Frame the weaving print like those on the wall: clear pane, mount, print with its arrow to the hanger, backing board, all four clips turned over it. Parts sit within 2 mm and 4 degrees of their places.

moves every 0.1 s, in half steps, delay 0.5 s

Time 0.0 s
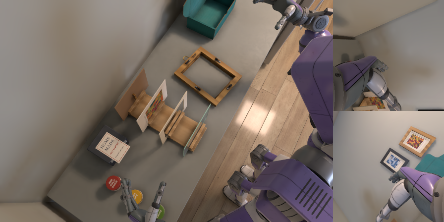C570 R584664401419483444450469581096t515488623i521606624m504606625r487607622e662737366 L480672260502483598594467493096t515512623i521394624m504394625r487393622e542737223

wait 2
Ri501500500r500489501
Ri502500500m501500500r500458494
Ri502500500m502500500r502437467
Rm502500500r503450448
Rr502478458
Rr501496480
Rr500499493
Ri500498501r500501494
R492502495489492500500t500506501i500491501m500494500r500501496 L500502500491502505500
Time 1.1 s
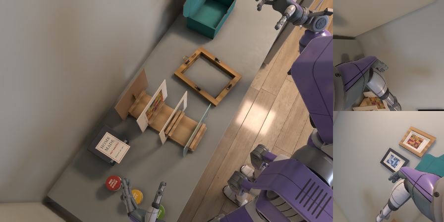C570 R584664401419483444451469581096t515488623i523605624m505606625r488562613e662737366 L480672260502483598594467493096t515512623i521394624m504394625r487393622e542737223

R480504486471482498500t500511501i500486501m500488500 L501504502481504516500
R470506479454472498500t500511501i501488500m500488500 L501508502472504522500
R467508476447468497500t500512500i501490500m500488500 L501508502469504525500
R465512477445468496500t500513500i500489500m500488500 L501508504467504526500
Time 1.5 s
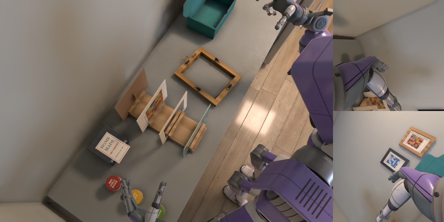C570 R584664401419483444451469581096t515488623i523606624m506606625r490539570e662737366 L480672260502483598594467493096t515512623i521394624m504394625r487393622e542737223

R465516477444468494500t500512500i500489500m500488500 L500508504469506525500
R466518479441468493500t500513500i500489500m500488500 L501510504468506523500
R467518481443470490500t500511500i500488500m500488500 L501508504468506523500
R467520483443472490500t500510500i500494500m500489500 L502508506467506526500
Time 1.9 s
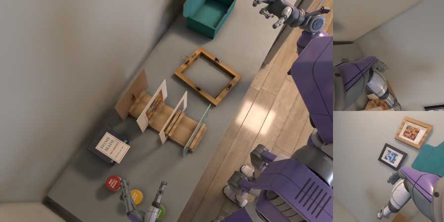C570 R581664398425473439441483579081t515498624i523592626m506596625r490540566e661737366 L480673260505494600597475494096t515512623i521394624m504394625r487393622e541735221

R467522483442472488500t500508500i500495500m500495500 L502508506469506525500
R470522484442472488500t500502500m500496500 L502510506470504522500
R470522484442474488500i500499500m500499500 L502510506468504523500
R470526484442474488500t501508499i499494499m500494499r500500499 L504510505468506523500
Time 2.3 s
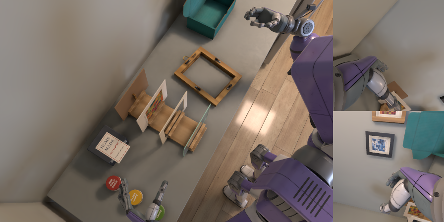C570 R575666394438450439425515564052t515512624i524579626m506581625r490540566e661738366 L480676260507518598599491494096t515512623i521394624m504394625r487393622e539731216

R470526484442476488500t500502500i500499500m500499500r500500499 L504512505468508523500
R470526484441476486500t500507499i500496499m500497499 L503514507469506525500
R473526485441476486500t499498500i500502500m500502500r500500501 L503514507471506524500e498492494
R473528485438476485500i500502500r500500501 L505514509469506525500e498492494
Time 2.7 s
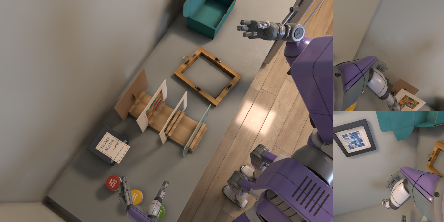C570 R568670390445432452417543535033t515523624i524571626m506571625r490540566e661738365 L481679261506541591599507491096t515512623i521394624m504394625r487393622e538728212

R473528485440478485500 L505516509468508523500
R473526485440478485500 L505520509468508523500
R473526485440478485500 L505522509471508524500
R473526485438480485500e499498503 L506526510471508524500
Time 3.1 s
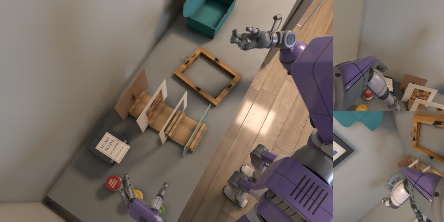C570 R562674388445421474418557498026t515526624i524567625m506568625r490540565e662738364 L481682262501561579596521483096t515512623i521394624m504394625r487393622e538725209

R475524484438480485500 L506530510471510524500
R474524482438482485500 L507538512471512524500
R474522482440482485500 L510550515472514526500
R476520482438482485500 L512568519473516524500
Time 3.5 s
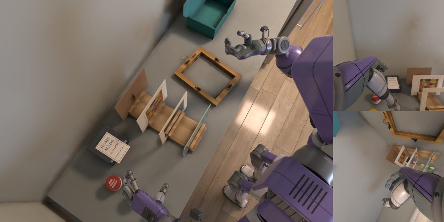C570 R556680386439421499427556460029t515525624i524569625m506569625r490540566e663738365 L482686263493577564591532472096t515512623i521394624m504394625r487393622e538723207

R476518482438482485500 L514584520475518523500
R476518482438484483500 L512586515478516519500
R476516482438486483500 L508572505481514516500
R475514480438486483500 L504546499487510510500
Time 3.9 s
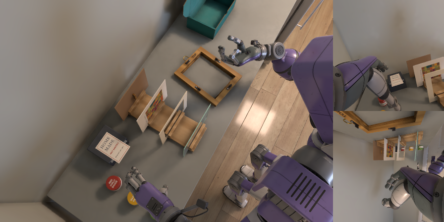C570 R550686383430432522440538429029t515525624i524569625m506569625r490540566e663737366 L483693265482586547582540459096t515512623i521394624m504394625r487393622e541724206

R475512480438486485500
R474510478436488484500 L499504498
R474506478438488483500
R475504475440490483500
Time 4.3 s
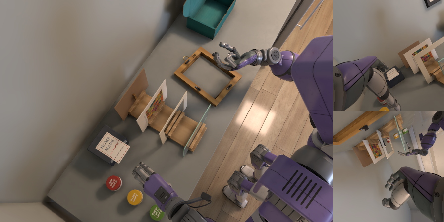C570 R545690380420454538453509412029t515525624i524569625m506569625r490540566e664733370 L485709268472590533569543442096t515512623i521394624m504394625r487393622e552732206

R475502475437490482500
R475502473439492481500
R474500472438492479500
R474496467439494476500
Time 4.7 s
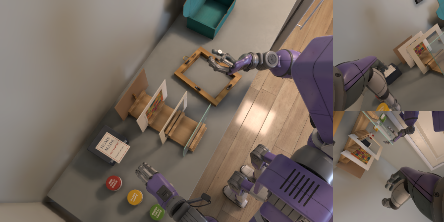C570 R539694376412483545460473412029t515525624i524569625m506569625r490540566e663724379 L485715268470591529565542436096t515512623i521394624m504394625r487393622e556733206

R474494465439496475500
R474494461440498474500
R477494457442500471500
R477492451441500469500
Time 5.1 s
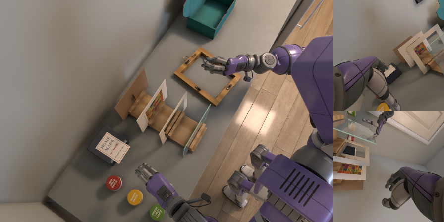C570 R534696371409514540460443429029t515525624i524569625m506569625r490540566e658712389 L485715267470591529565542437096t515512623i521394624m504394625r487393622e556733206

R478492449444504466500e440454512
R480492443447506463500
R482490438450510459500
R487492432453514456500
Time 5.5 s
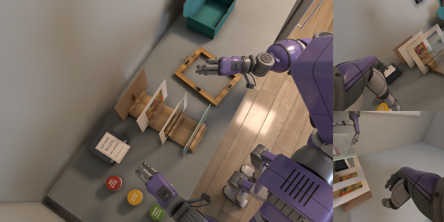C570 R528697363414544525450425457029t515525624i524569625m506569625r490540566e650703394 L485715267470591529565542437096t515512623i521394624m504394625r487393622e556733206

R489492427457516455500
R489492421460522453500e397456472
R489492412462526452500e387452458
R493492404465530454500e382452441
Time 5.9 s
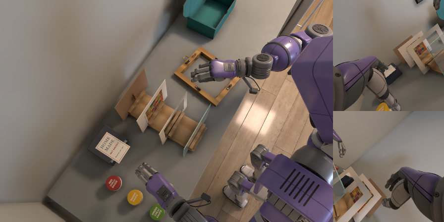C570 R524696352428569503431428489029t515525624i524569625m506569625r490540566e637694396 L485715268470591529565542437096t515512623i521394624m504394625r487393622e556733206

R496494401470534456500e386456428
R500500412477532464500
R503510430485526472500
R504510460493514483500
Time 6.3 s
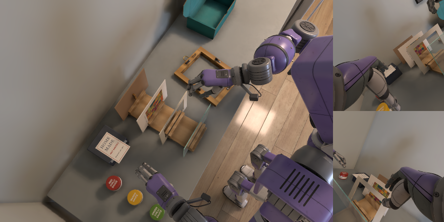C570 R523695336452587485413455517029t515525624i524569625m506569625r490540566e618686392 L485715268470591529565542437096t515512623i521394624m504394625r487393622e556733206

R501504485498506494500
hold
hold
R500506500
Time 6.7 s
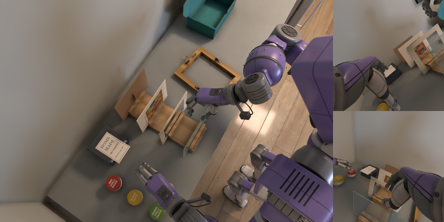C570 R523694316475593473411489544029t515525624i524569625m506569625r490540566e596678379 L485715267470591529565542437096t515512623i521394624m504394625r487393622e556733206

R498532494500502500500t500504500i500496500m500496500
R496560489
R495570487500502500500t500504500i500495500m500496500
R496560491t500503500i500495500m500496500e501528497
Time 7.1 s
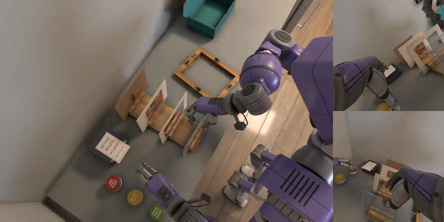C570 R523696311480594472414497550029t515525624i524569625m506569625r490540566e591677374 L485715268470591529565542437096t515512623i521394624m504394625r487393622e556733206

R499536496t500503500i500496500m500496500
Rt500503500i500495500m500496500
Rt500503500i500495500m500496500
Rt500503500i500495500m500496500
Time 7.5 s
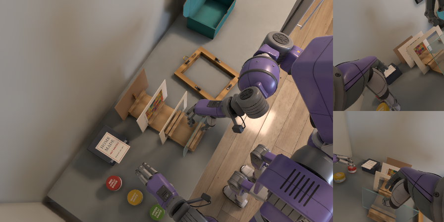C570 R523702310480594472414497551024t515527624i524566625m506566625r490540566e590681373 L485715267470591529565542437096t515512623i521394624m504394625r487393622e556733206

Rt500503500i500495500m500496500
Rt500504500i500495500m500496500
Ri500495500m500496500
Rt500504500i500495500m500495500
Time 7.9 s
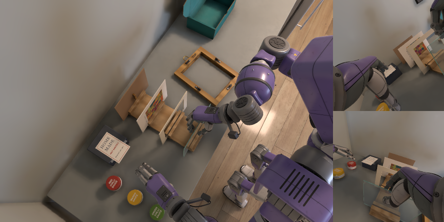C570 R522710309480594472414497551015t515531624i524561625m506562625r490540566e591685373 L485715267470591529565542437096t515512623i521394624m504394625r487393622e556733206

Rt500504500i500497500m500495500
Rt500506498i499496498m500498499
Rt502520492i497489495m500493495r500500497
Rt504533483i495483491m499487491
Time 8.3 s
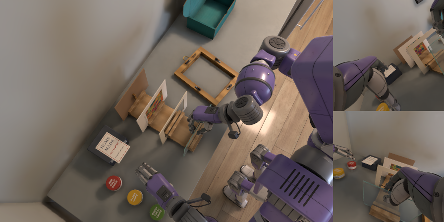C570 R522710309480594472414497551006t515535624i524555626m506557625r490540566e591685373 L485715267470591529565542437096t515512623i521394624m504394625r487393622e556733206

Rt505536480i494481490m499485490r500500497
Ri494480490m498484491r500500497
Rr500495500
hold
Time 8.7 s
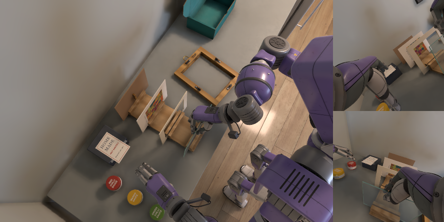C570 R522710309480594472414497551000t515537625i524552626m506552625r490540566e591684373 L485715267470591529565542437096t515512623i521394624m504394625r487393622e556733206

hold
Rr501497502
Rm498484490
hold
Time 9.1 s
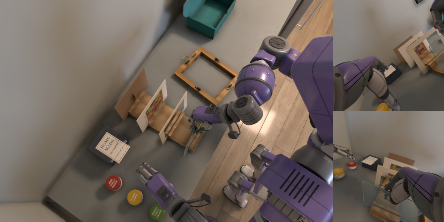C570 R522710309480594472414497551000t515540623i524551625m505551624r490540562e591685373 L485715267470591529565542437096t515512623i521394624m504394625r487393622e556733206

hold
hold
hold
hold
R498478501
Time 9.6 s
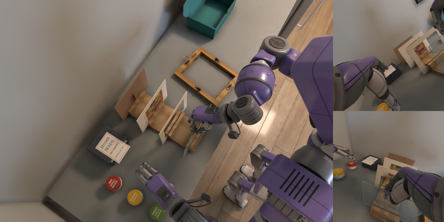C570 R522710309480594472414497551000t515540623i524551625m506551624r491534565e591685373 L485715267470591529565542437096t515512623i521394624m504394625r487393622e556733206

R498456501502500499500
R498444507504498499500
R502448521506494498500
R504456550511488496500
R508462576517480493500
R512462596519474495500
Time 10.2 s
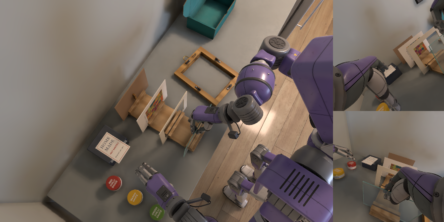C570 R522709309480594472414497551000t515540623i524551625m505551624r491533565e590684373 L485715268470591529565542437096t515512623i521394624m504394625r487393622e556733206

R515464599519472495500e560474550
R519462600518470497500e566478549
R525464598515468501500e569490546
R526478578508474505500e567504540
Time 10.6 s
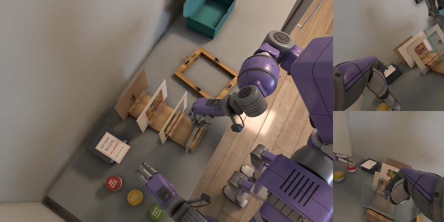C570 R523699313482595475412496548000t515540623i524551625m505551624r491533565e591678375 L485715267470591529565542437096t515512623i521394624m504394625r487393622e556733206

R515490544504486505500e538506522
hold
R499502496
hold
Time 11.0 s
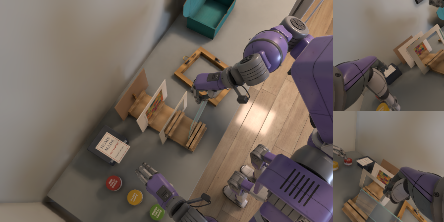C570 R526691334489598486404494529000t515546621i523548625m505548622r491533565e603672385 L485715267470591529565542437096t515512623i521394624m504394625r487393622e556733206

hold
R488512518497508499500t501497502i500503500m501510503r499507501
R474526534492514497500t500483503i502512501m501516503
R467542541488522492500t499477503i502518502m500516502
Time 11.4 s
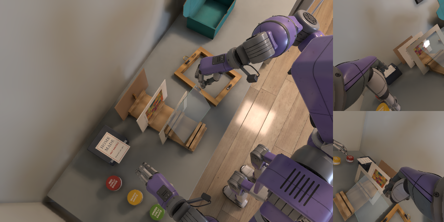C570 R529688344488599489402490517000t515546621i523548625m505548622r491533565e612673390 L485715268470591529565542437096t515512623i521394624m504394625r487393622e556733206

R466548539487526488500t500481502i501517501m500514501
R470544529483528485500i499511500
R478536519480526482500
R485530510479524478500t501500500i499501499m501501500
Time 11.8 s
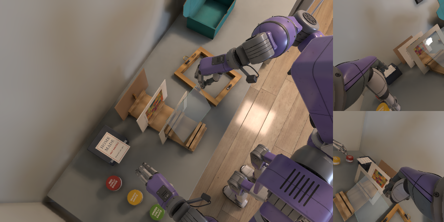C570 R528689345488599489402491519000t515546621i524550625m505549623r491535565e612674390 L485715267470591529565542437096t515512623i521394624m504394625r487393622e556733206

R488526509477522479500
R490522506477520479500
R491520505477520479500
R491520504477520479500
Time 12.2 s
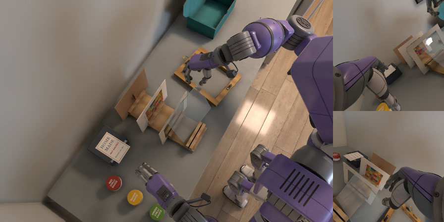C570 R522697353494598480407501536029t515524624i525568626m506568625r490540566e609678389 L485715267470591529565542437096t515512623i521394624m504394625r487393622e556733206

R491520504477520479500
R493518503479518480500
R494514502483514483500
R499508503490508491500e494496496
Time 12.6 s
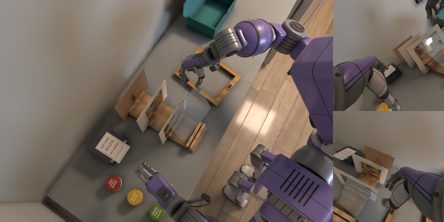C570 R519703354504593464415522548030t515524624i524569625m507569625r490540566e604679386 L485715267470591529565542437096t515512623i521394624m504394625r487393622e556733206

hold
hold
hold
R504512494t500503500i500499500m500497500
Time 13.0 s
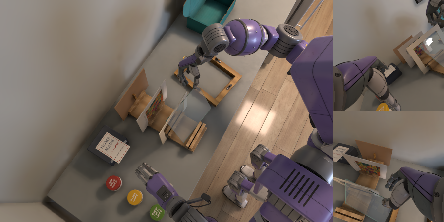C570 R518707354512585449427542554030t515524624i524569625m507569625r490540566e600681382 L485715267470591529565542437096t515512623i521394624m504394625r487393622e556733206

R511524489t500505500i500496500m500495500
R514530486499502498500m500495500
R514530486t499504500i500496500m500494500
R514530486t499504500i500496500m500495500
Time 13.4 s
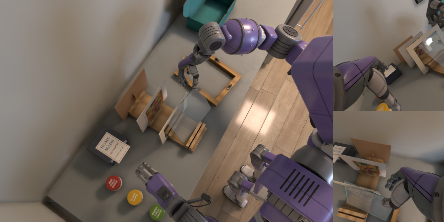C570 R518708354513582445431548554030t515524624i524569625m507569625r490540566e599680382 L485715268470591529565542437096t515512623i521394624m504394625r487393622e556733206

R515528488t500504500i500496500m500494500
R510518492t500504500i500496500m500494500
Rt500504500i500496500m500494500
Rt500504500i500496500m500494499
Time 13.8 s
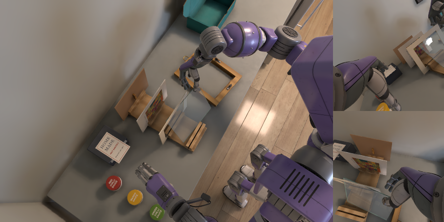C570 R520711352513582444431548555022t516528624i524566625m507565625r490540566e601683383 L485715268470591529565542437096t515512623i521394624m504394625r487393622e556733206

Rt500504500i500496500m500494499
Rt500504500i500496500m500496500
Rt500504500i500496500m499500500
Rt500499500i500496500
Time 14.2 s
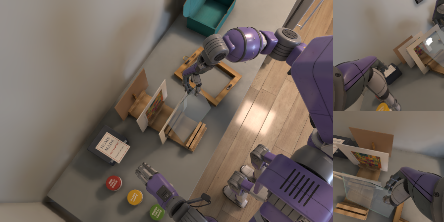C570 R522717350513582444432548555012t515533624i524562625m507558626r490540566e603687384 L485715267470591529565542437096t515512623i521394624m504394625r487393622e556733206

Ri500495500m500500499
Rt501508498i499498499m500495498
Rt502524491i497491496m499489495r500500497
Rt505537482i496485492m498483491
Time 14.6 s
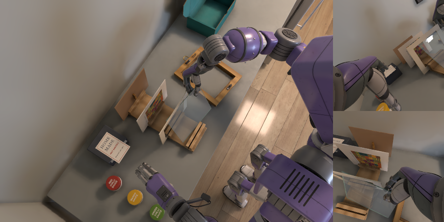C570 R522717350513582444432548555003t515537625i524557625m507552626r490540566e603687384 L485715267470591529565542437096t515512623i521394624m504394625r487393622e556733206

Rt505538478i496482490m498481488r500500497
Rt505537479i496481491m498480488r500500497
hold
Rr500495501
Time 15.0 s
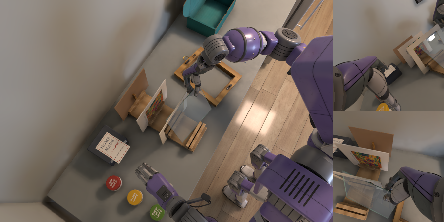C570 R522717350513582444432548555001t515537625i524553626m506552625r490540566e603687384 L485715267470591529565542437096t515512623i521394624m504394625r487393622e556733206

Rr500496501
R500500500502502499500r500496502
Rr501497502
R500500500500500500500
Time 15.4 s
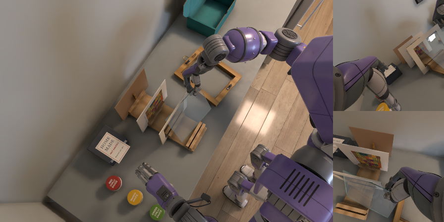C570 R522717350513582444432548555000t515541624i523553625m507552625r490540562e603687384 L485715267470591529565542437096t515512623i521394624m504394625r487393622e556733206

hold
hold
hold
hold
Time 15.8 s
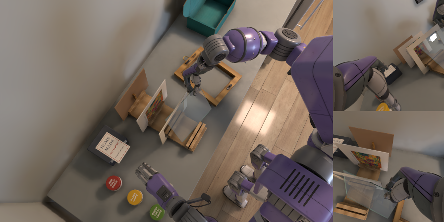C570 R522717350513582445432548555000t515541624i522553625m507552625r490536563e603687384 L485715267470591529565542437096t515512623i521394624m504394625r487393622e556733206

hold
R502492499500492500500
R507484495501484502500
R514476492505480507500
R522472489510482515500
R526468490515488522500
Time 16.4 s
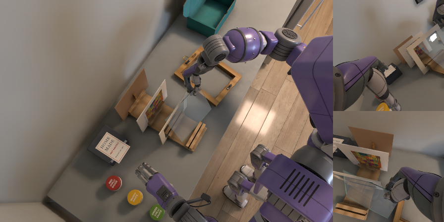C570 R522717350513582445432548555000t515541624i522553625m507551625r491534565e603687384 L485715267470591529565542437096t515512623i521394624m504394625r487393622e556733206

R531464490516494526500
R529456493516502524500e537484524
R529450493513506523500e534476521
R528450495512508519500
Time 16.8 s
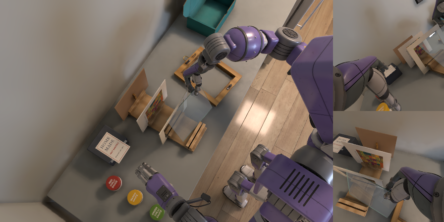C570 R524714349516583447426546549000t515540624i522553625m507551625r491534565e603686384 L485715267470591529565542437096t515512623i521394624m504394625r487393622e556733206

R525454497510508515500
R514472499505506509500
hold
hold
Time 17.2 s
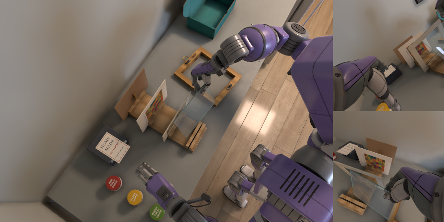C570 R529707348504591458418527550000t516540624i522554625m506550625r491534565e611684389 L485715268470591529565542437096t515512623i521394624m504394625r487393622e556733206

hold
R504494511506492504500
R511486522513484510500
R515478533516478513500
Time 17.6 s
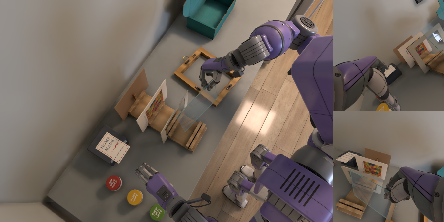C570 R533698347491593465418514556000t516540624i522554625m506550625r491534565e615680391 L485715267470591529565542437096t515512623i521394624m504394625r487393622e556733206

R519476538518476514500
R522474545519474516500
R524472551521474515500
R525468554520474514500
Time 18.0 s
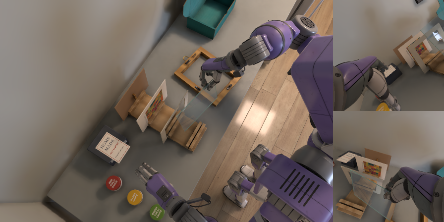C570 R534698348491593466417512555000t516540624i522553625m506550625r491534565e615680392 L485715267470591529565542437096t515512623i521394624m504394625r487393622e556733206

R526464561518472514500
R527462563517470515500
R526464561517470515500
R525466554517470515500
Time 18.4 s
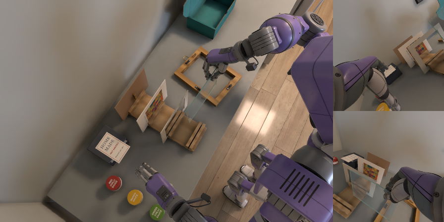C570 R537693356486596476409497541000t516540624i522553625m506550625r491534565e624680395 L485715267470591529565542437096t515512623i521394624m504394625r487393622e556733206

R523470547515470516500
R520472541515470516500e539502502
R520476535512470515500e530500501
R518480530511474511500
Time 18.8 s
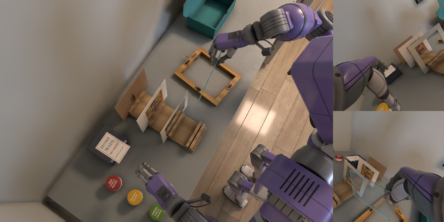C570 R542687369480597486404483521000t516540624i522553625m506550625r491534565e636679398 L485715267470591529565542437096t515512623i521394624m504394625r487393622e556733206

R512484521507480508500
R506490510504490505500
hold
hold
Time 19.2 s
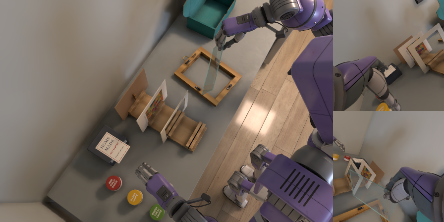C570 R546680379471595492404471497000t516540624i522553625m507550625r491534565e645680399 L485715267470591529565542437096t515512623i521394624m504394625r487393622e556733206

R500498500500500500500
hold
hold
B502496504
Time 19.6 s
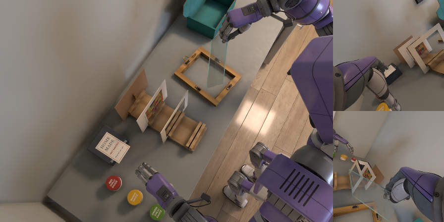C570 R549677384467594493408466482000t516540624i522553625m507550625r491534565e648681399 L485715268470591529565542437096t515512623i521394624m504394625r487393622e556733206

B507490511
B512482520
B517476527
B520471533
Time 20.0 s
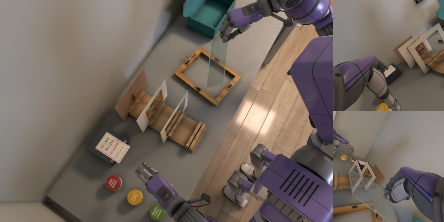C570 R549677384467594493408466482000t516540624i522553625m507550625r491534565e648681399 L485715268470591529565542437096t515512623i521394624m504394625r487393622e556733206

B523467537
B523466538
B523466538
R500500500 B522469535
